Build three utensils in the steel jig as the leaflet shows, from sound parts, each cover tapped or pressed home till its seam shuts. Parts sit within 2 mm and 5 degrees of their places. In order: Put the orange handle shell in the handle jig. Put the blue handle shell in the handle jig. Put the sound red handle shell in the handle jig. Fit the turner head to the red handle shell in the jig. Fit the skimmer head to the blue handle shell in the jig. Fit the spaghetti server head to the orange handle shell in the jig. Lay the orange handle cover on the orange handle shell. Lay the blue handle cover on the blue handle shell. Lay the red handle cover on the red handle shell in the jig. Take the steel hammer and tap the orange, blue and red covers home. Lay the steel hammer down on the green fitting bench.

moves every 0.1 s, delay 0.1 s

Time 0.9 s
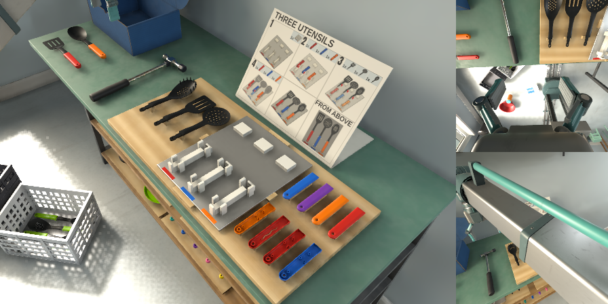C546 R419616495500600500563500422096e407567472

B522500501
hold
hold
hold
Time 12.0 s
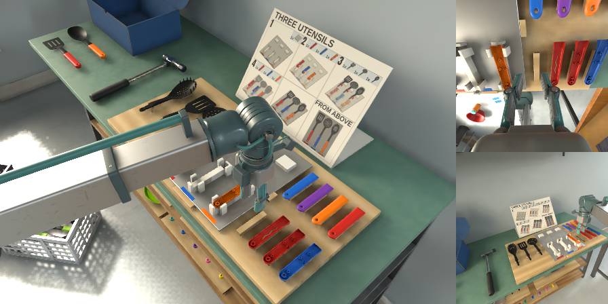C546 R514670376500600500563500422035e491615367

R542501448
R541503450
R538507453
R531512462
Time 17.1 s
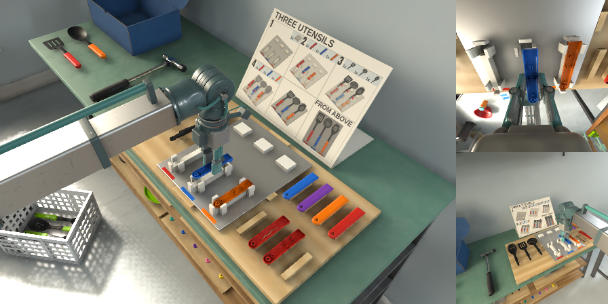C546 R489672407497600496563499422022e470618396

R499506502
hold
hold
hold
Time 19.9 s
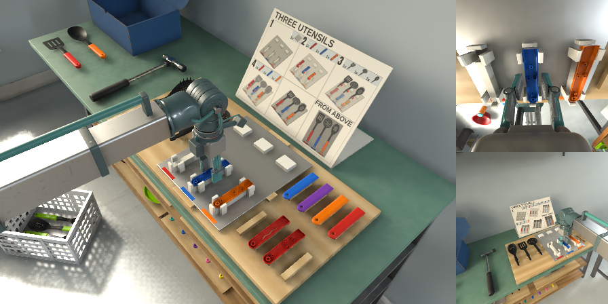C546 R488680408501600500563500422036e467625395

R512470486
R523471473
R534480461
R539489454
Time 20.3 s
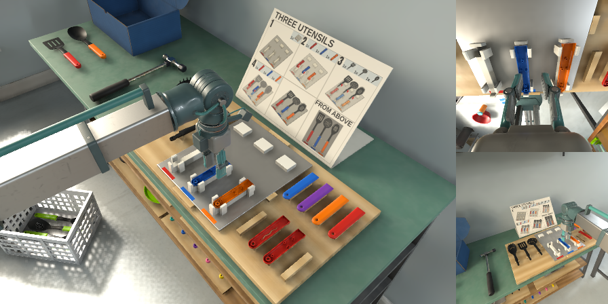C546 R492671403501600500563500422036e469618392

R541496451
R542499449
R542500449
R542500449
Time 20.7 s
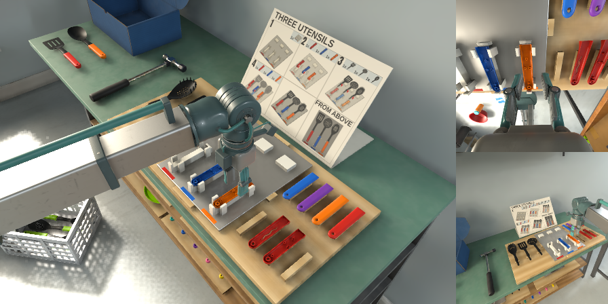C546 R505670387500600500563500422036e481615379

R543500449
R543501449
R541503451
R538507455
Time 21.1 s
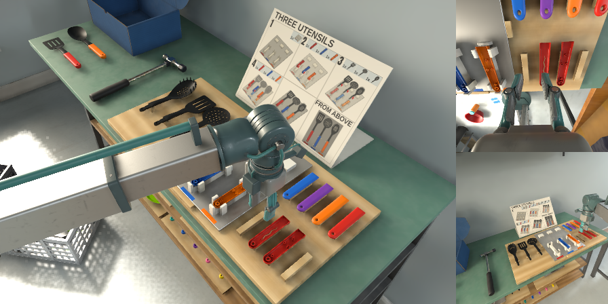C546 R519670371500600501563500422036e494615364

R530512464
R522517473
R513518484
R507515492
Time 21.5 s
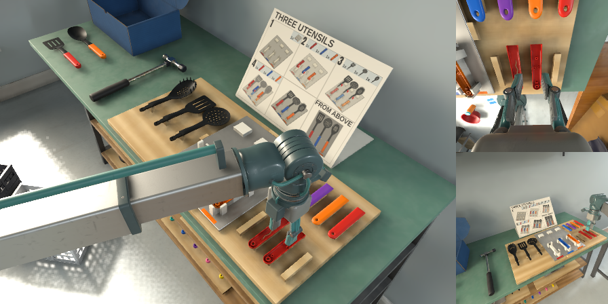C546 R529674359500600500563500422036e504618353

R503509497500499500500
R501505499
R500503500
hold
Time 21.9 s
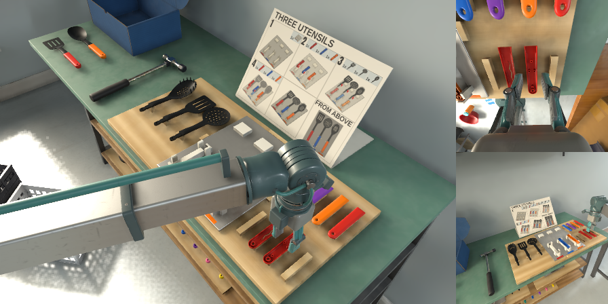C546 R530677358500600500564500423036e505621351

hold
hold
R499507500
R499514500500501500500
R499518500
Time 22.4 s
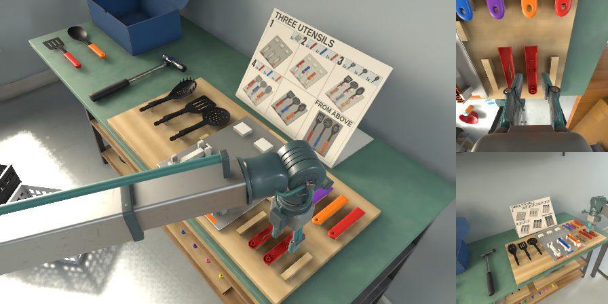C546 R530677358500600500564500423036e505622351

R500517500
R500512500
R500508500
R500505500
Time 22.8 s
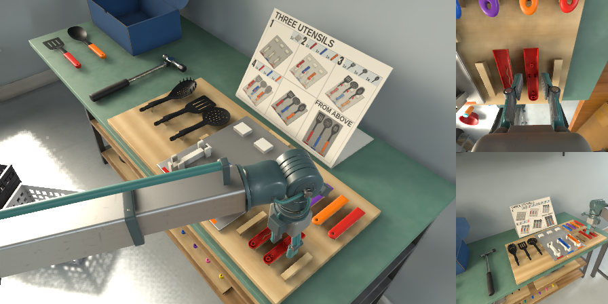C546 R530683358500600500563500422036e505627351

hold
hold
R500500500500500500464
hold
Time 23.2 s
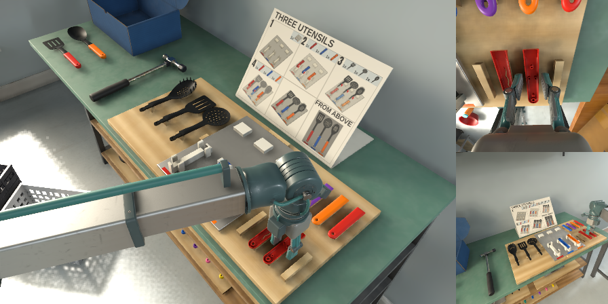C546 R530684358500600500563500422036e505628351

hold
hold
hold
hold
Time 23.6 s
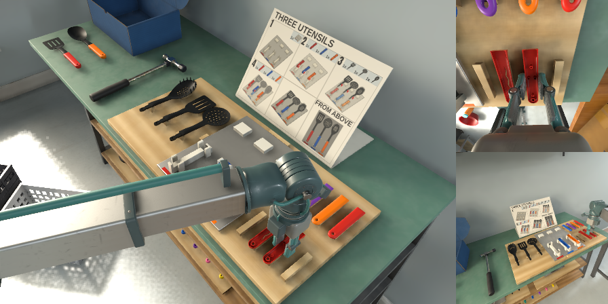C546 R530684358500600500563500422022e505628351

hold
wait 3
R500488500
R499476501
R493463509499500501500
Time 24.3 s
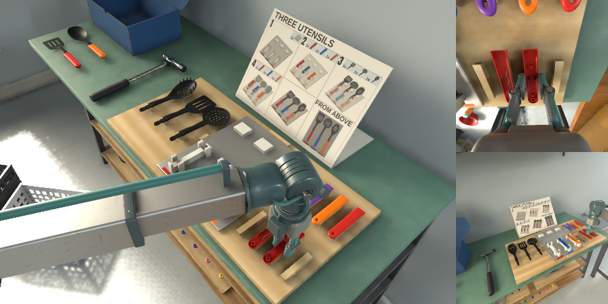C546 R530684358500600500563500422022e505627351

R485459518
R473468532
R464480542
R459492549499500501500
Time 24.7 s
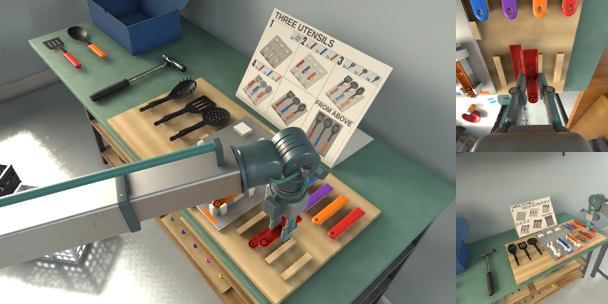C546 R526672362500600500563500422022e502617356

R457498552
R456500552
R456500552500500501500
R456499552500500502500
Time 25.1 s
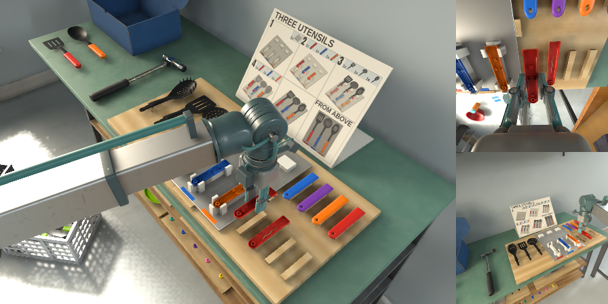C546 R512670379499600498563499422022e490615370

R456500552
R456500552
R456500552499500501500
R456500552
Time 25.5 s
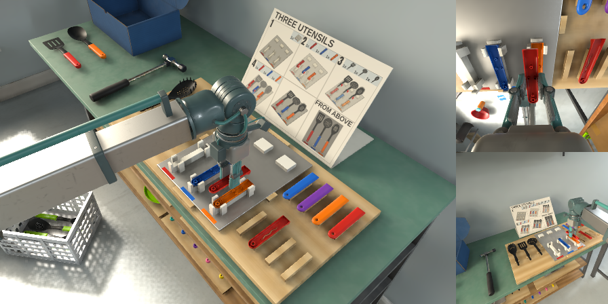C546 R498670396498600498563500422022e478615385

R456500552499500501500
R457501551
R460503548500500501500
R467507540
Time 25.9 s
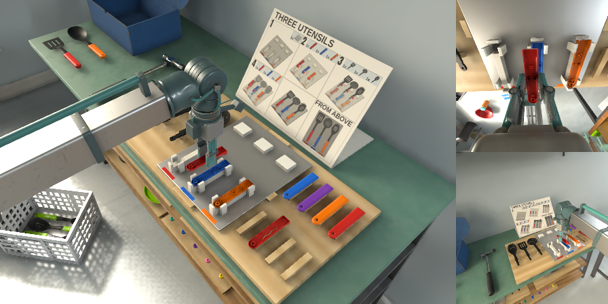C546 R484670413497600497563499422022e465615401

R475512530500500501500
R484513518
R491513510
R497509504
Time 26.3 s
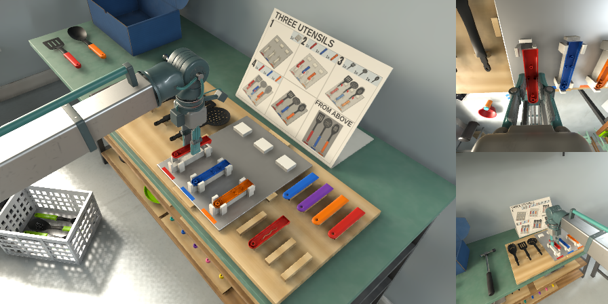C546 R475673425496600496563500422022e458618411

R499506501
hold
R500501500
hold
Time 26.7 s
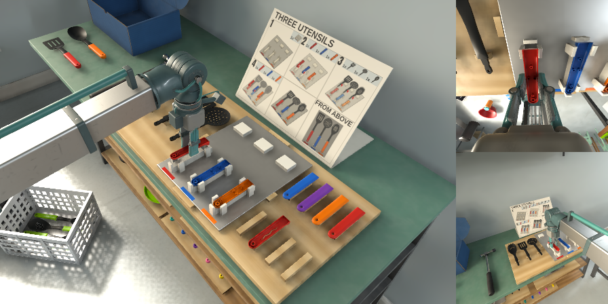C546 R474675426496600497563500422022e457620411

hold
R500504500
R500508500
R501510500
R501508500
R501505501
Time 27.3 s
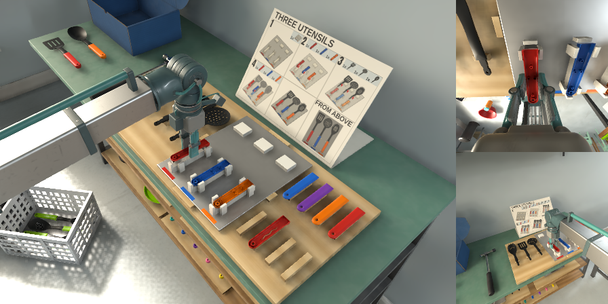C546 R474677426496600497563500422022e457622411

R501503501
R501504501501500499500
R500504500502500497500
R500505499503500497500
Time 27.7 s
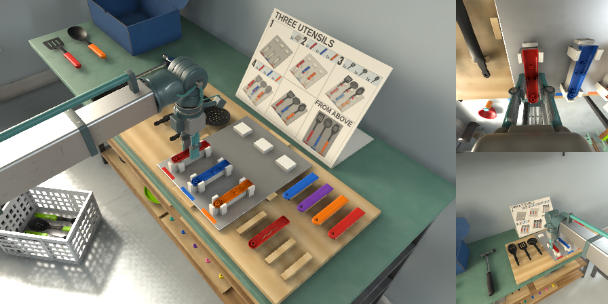C546 R474679426496600497563500422022e457623412

R499504499503500497500
R500503500502500498500
R500502500
hold
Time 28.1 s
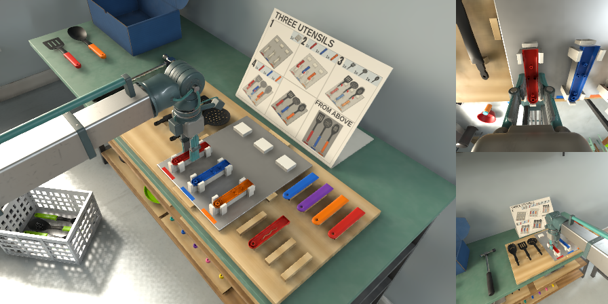C546 R474680426499600500563500422022e455624410

hold
hold
R500500500500500500514
hold
hold
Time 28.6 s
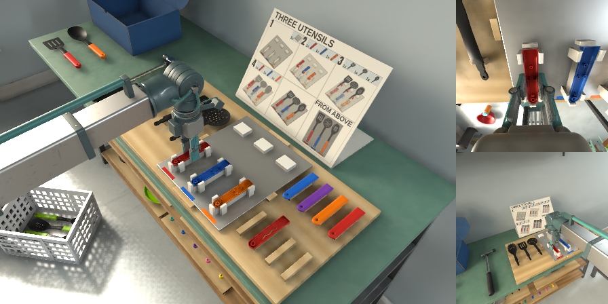C546 R474680426500600500563500422022e455625410

hold
hold
hold
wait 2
R500487501
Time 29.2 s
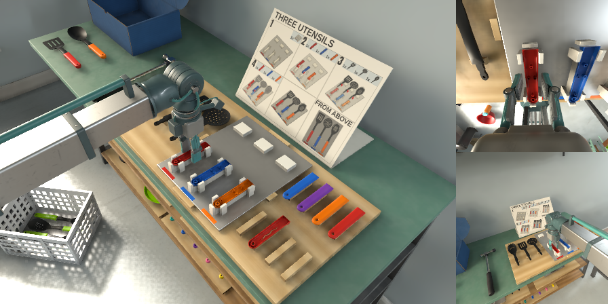C546 R474680426500600500563500422036e455625410

R499475504
R495466519500501500500
R490468537
R486477556500502500500
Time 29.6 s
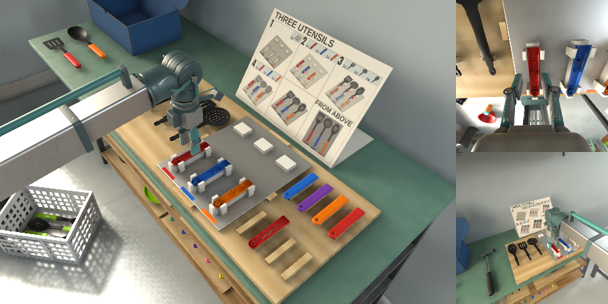C546 R474673428500600500563500422036e455619411

R483488567
R482495571500502500500
R482499572500502500500
R483503570
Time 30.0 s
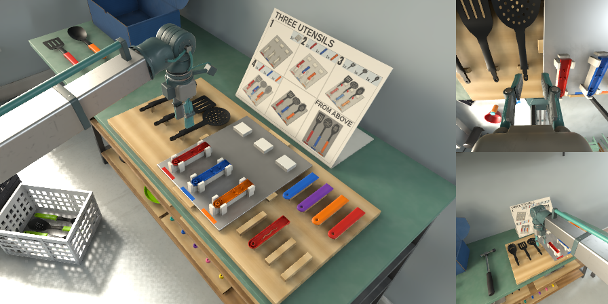C546 R469668450500600500561500421036e452614429

R484508566
R487515553501501500500
R490520538
R494521521
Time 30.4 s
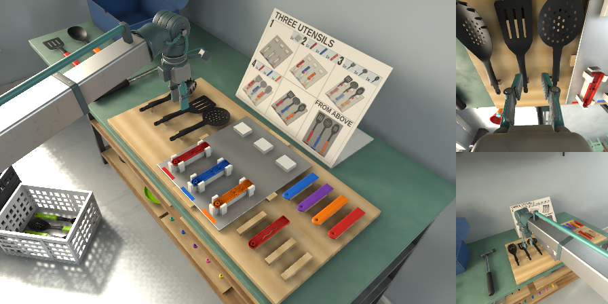C546 R464671470501600500560500420036e448616449

R497517510
R499511504
R500506501
R500503500
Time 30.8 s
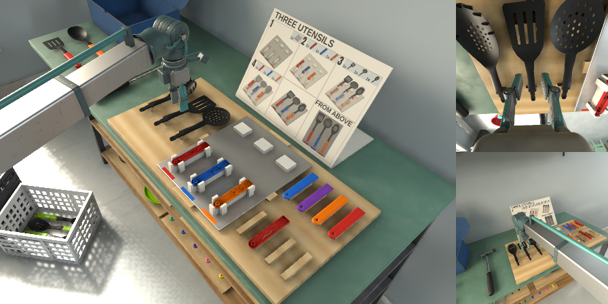C546 R463676474500600500560500420036e447621454

hold
R500501500
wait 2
R498503500499498500500
R496506501499496501500
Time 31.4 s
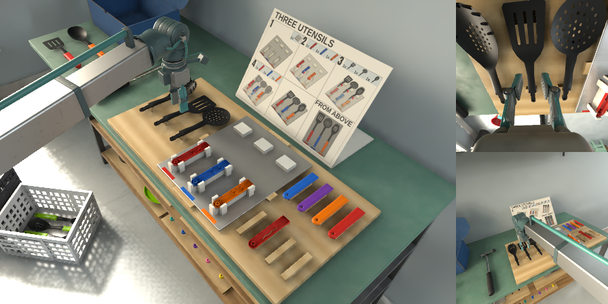C546 R463677474500600501560500420036e447622454

R496510501
R497512500500497500500
R499513500
R500513500
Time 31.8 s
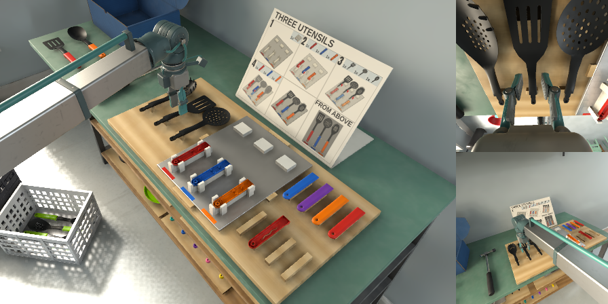C546 R462680474500600500563500422036e447624455

R500511500
R500509500
hold
hold
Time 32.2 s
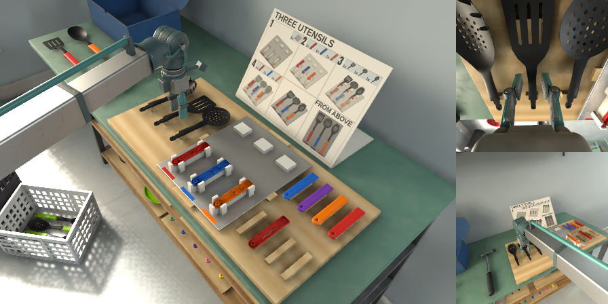C546 R462684474500600500563500422036e446627455

hold
R500500500500500500464
hold
hold
hold
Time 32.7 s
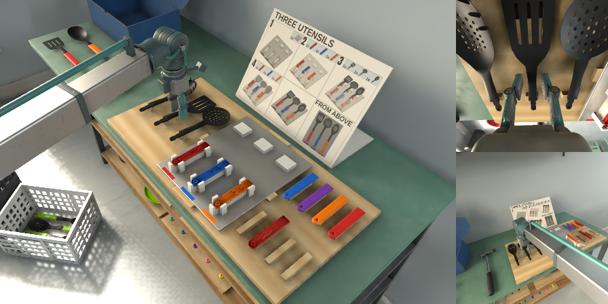C546 R462684474500600500563500422031e446628455

hold
hold
hold
hold
R500487500
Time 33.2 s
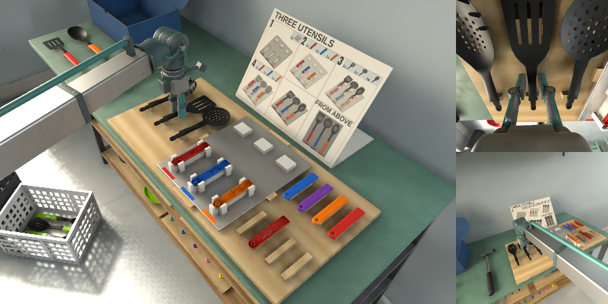C546 R462684474500600500563500422023e446628455

R502473499
R509459492
R520455482
R534465469
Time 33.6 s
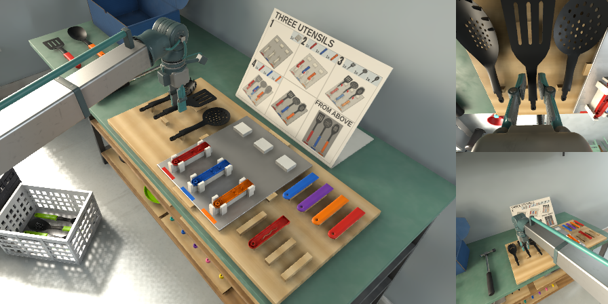C546 R463675473500600500563500422023e447622454

R545479460
R552492453
R554498451
R553502451
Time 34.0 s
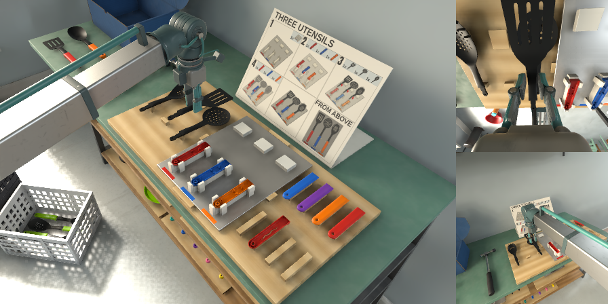C546 R477668460500600500563500422023e458614444

R550507454
R541514463
R530520474
R517520485
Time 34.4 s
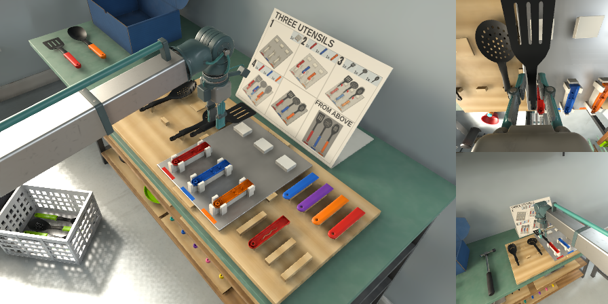C546 R492671446500600500563500422023e472615430

R508517493
R503511497
R500507499
hold
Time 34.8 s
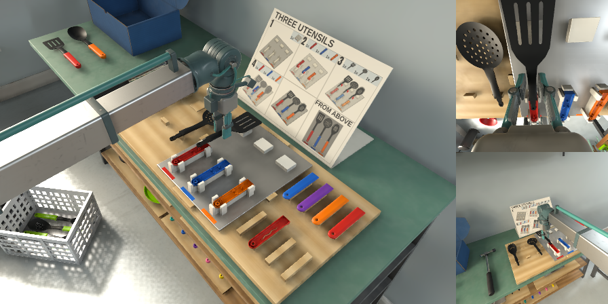C546 R495676443500600500563500422023e476621427

hold
hold
R500502500
R500505500
R500507500
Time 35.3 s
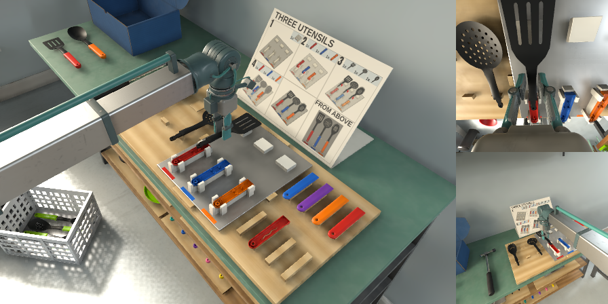C546 R495677443500600500563500422023e476622427

R500507500
R500506500
R500505500
hold
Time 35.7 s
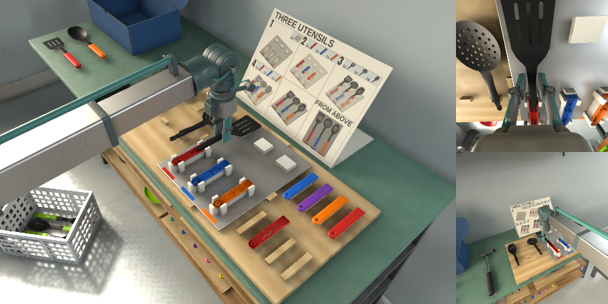C546 R495679443500600500563500422023e476624427

hold
hold
R500500500500499500512
hold
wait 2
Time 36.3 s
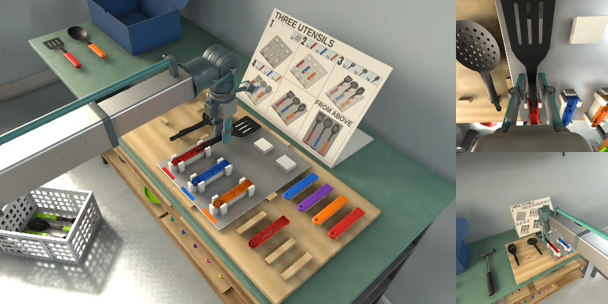C546 R495680443500600500564500423023e476624427

hold
hold
hold
hold
hold
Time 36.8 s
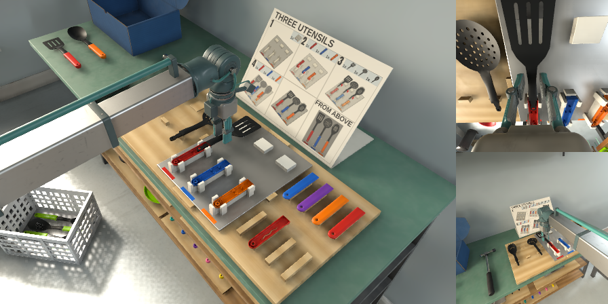C546 R495680443500600500564500423034e476624427

hold
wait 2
R499487500
R497475503
R484466512
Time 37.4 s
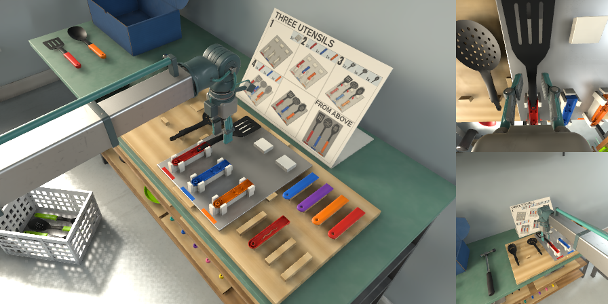C546 R495678443500600500564500423036e476624427

R469469523
R455481532
R451495535
R458511530
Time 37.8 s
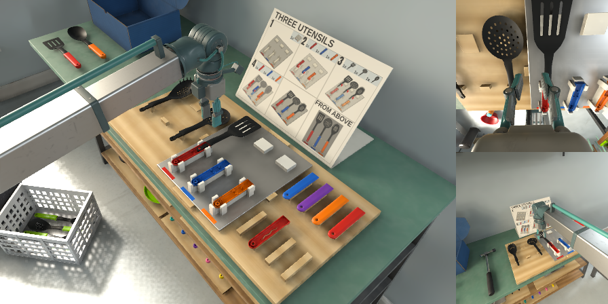C546 R485669450500600500564500423036e469615432

R470520522
R482521513500501501500
R491517506
R497511502
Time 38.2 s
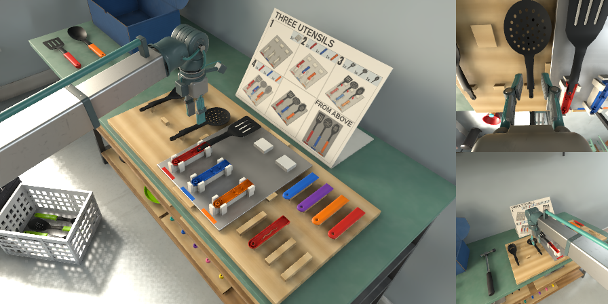C546 R476675457500600500563500423036e459619439

R499507501
R500504500
hold
hold
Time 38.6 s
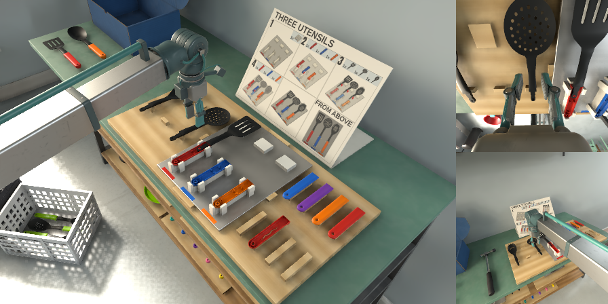C546 R475677458500600500563500422036e458622440

hold
R500507500
R499514500
R499518500
R499517500
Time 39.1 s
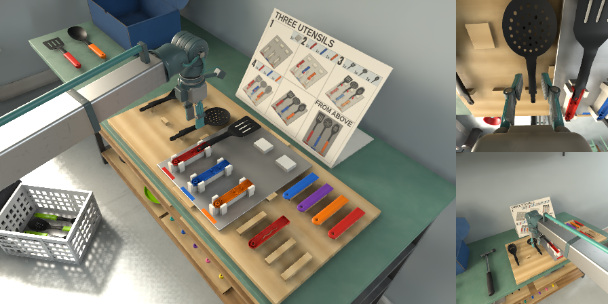C546 R475680458500600500563500422036e458623440

R500512500
R500508500
R500505500
hold
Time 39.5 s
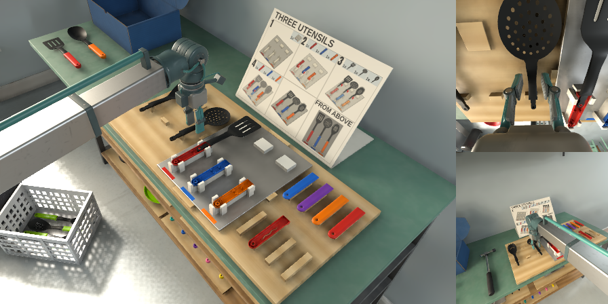C546 R475684458500600500563500422036e458627440

hold
R500500500500500500465
hold
hold
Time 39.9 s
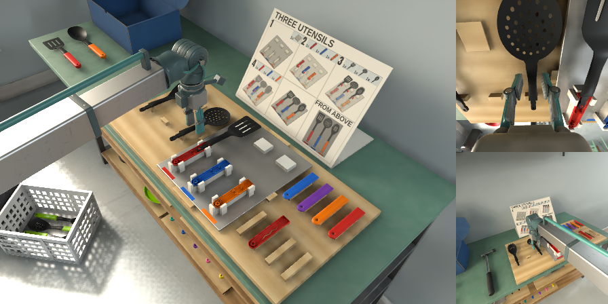C546 R475684458500600500563500422035e458628440

hold
hold
hold
hold
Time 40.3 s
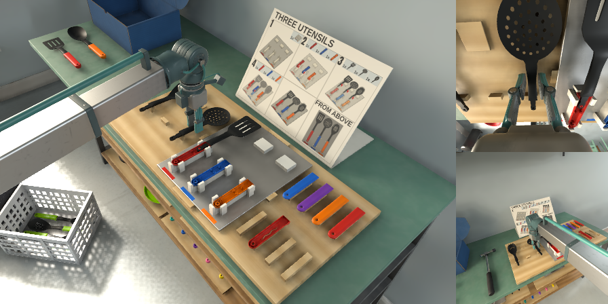C546 R475684458500600500563500422023e458628440

hold
R500489500
R501477500
R505463496
R512457489
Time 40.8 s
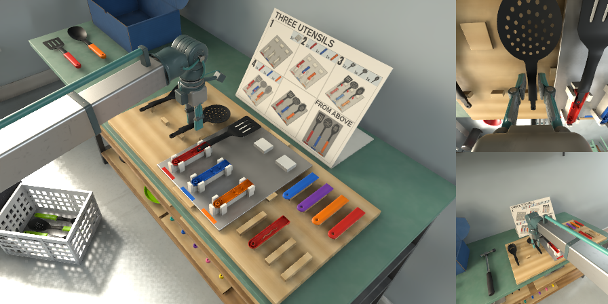C546 R475680458500600500563500422023e458625440

R524463478
R535476468
R543488461
R546496458
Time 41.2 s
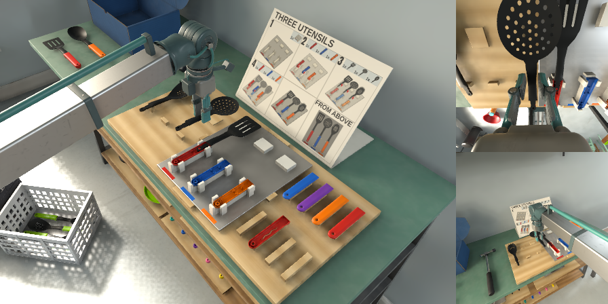C546 R483669450500600500563500422023e464615435

R547499457500499500500
R547501457
R546504458
R542509462
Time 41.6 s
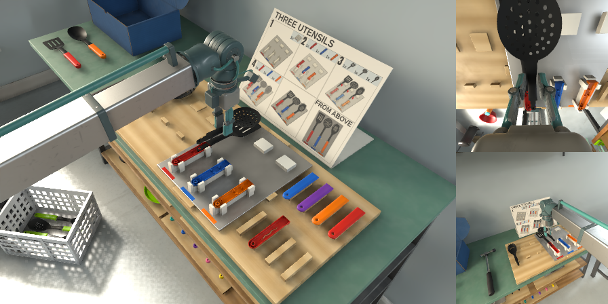C546 R498668436499600500564501423023e477614423

R533515470
R523520479
R513519488
R506515494
